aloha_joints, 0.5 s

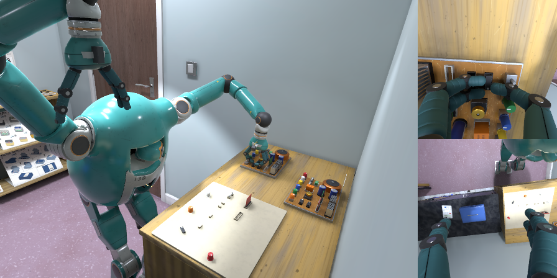R joints 29 147 29 85 -31 114 121, 330 -290 448, 0 0 -100, 0 100 0, 126, tips 0 -75 146, 12 74 147, -12 74 147. L joints 63 111 -55 113 -76 69 -152, 386 454 22, -4 -2 -100, -99 -9 4, 7, tips 0 14 128, 12 -11 129, -12 -11 129. Torso joints 400. Base. Camera 850 -575 624, -54 74 -40, 79 61 5
[1.103, 1.931, -0.965, 1.981, -1.335, 1.212, -2.651, 0.06, 0.000, 0.014, 0.128, 0.012, -0.011, 0.129, -0.012, -0.011, 0.129, 0.510, 2.558, 0.510, 1.487, -0.537, 1.984, 2.110, 1.00, 0.000, -0.075, 0.146, 0.012, 0.074, 0.147, -0.012, 0.074, 0.147, 0.400, 0.000, 0.000, 0.000]

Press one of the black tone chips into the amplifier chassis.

[1.115, 1.943, -0.949, 1.990, -1.321, 1.234, -2.640, 0.08, 0.000, 0.014, 0.128, 0.012, -0.011, 0.129, -0.012, -0.012, 0.129, 0.510, 2.557, 0.510, 1.488, -0.537, 1.983, 2.110, 1.00, 0.000, -0.075, 0.146, 0.012, 0.074, 0.147, -0.012, 0.074, 0.147, 0.401, 0.000, 0.000, 0.000]
